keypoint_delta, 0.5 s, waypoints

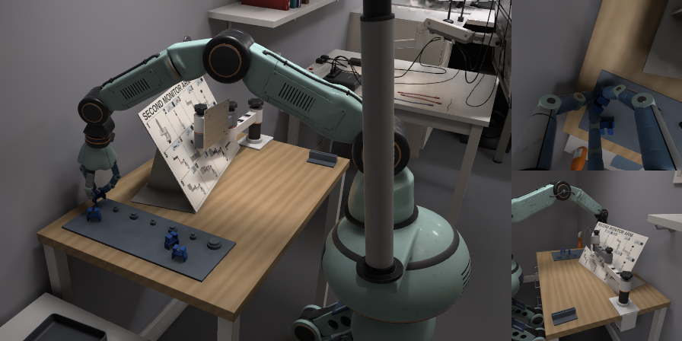R -386 696 1134, -14 98 10, 80 17 -58, 22, tips 0 -15 143, 20 7 145, -20 7 145. Base. Camera 1529, 2 48 88, 100 -5 0

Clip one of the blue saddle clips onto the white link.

R518401538517503497483497508t500502499i486496494m514496494 B499500500
